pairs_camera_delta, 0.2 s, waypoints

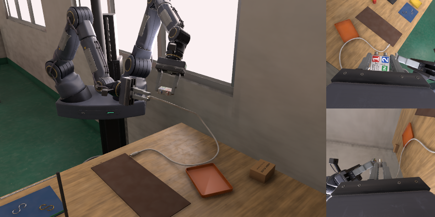R -65 -48 1140, 84 24 -48, -13 96 24, 11. L 7 -72 1113, -26 95 -15, -95 -22 24, 54. Camera 632, -2 -91 -41

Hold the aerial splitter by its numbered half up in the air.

R: position x=+11 y=-16 z=+23 rotation rx=+0.2 ry=-4.1 rz=-3.0 grip=-11 | L: position x=+0 y=+1 z=-9 rotation rx=-1.4 ry=-9.0 rz=+0.5 grip=-10
